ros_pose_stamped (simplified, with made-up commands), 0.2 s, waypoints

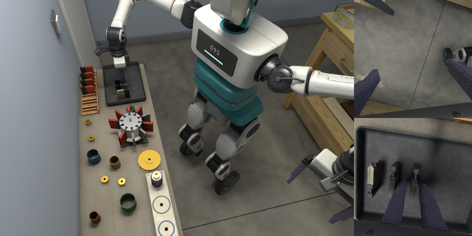R 372 -348 913, 0 0 -100, -42 -91 0, 24. L 275 549 1127, 0 0 -100, 0 -100 0, 128. Base. Camera 739 494 1812, -39 -45 -80, -79 62 4
right_pose: {position: {x: 0.3719, y: -0.3478, z: 0.9132}, orientation: {x: 0.977, y: -0.215, z: 0.002, w: 0.001}}
right_gripper: {position: 0.0237}
left_pose: {position: {x: 0.2752, y: 0.5489, z: 1.1273}, orientation: {x: -1.000, y: 0.000, z: 0.000, w: 0.000}}
left_gripper: {position: 0.1280}
base: {forward: 0.0000, left: 0.0000, turn_left: 0.000}

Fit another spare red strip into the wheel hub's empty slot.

right_pose: {position: {x: 0.3816, y: -0.3508, z: 0.9477}, orientation: {x: 0.976, y: -0.218, z: 0.001, w: 0.002}}
left_pose: {position: {x: 0.2752, y: 0.5490, z: 1.1273}, orientation: {x: -1.000, y: 0.000, z: 0.000, w: 0.000}}
base: {forward: 0.0006, left: 0.0003, turn_left: 0.000}
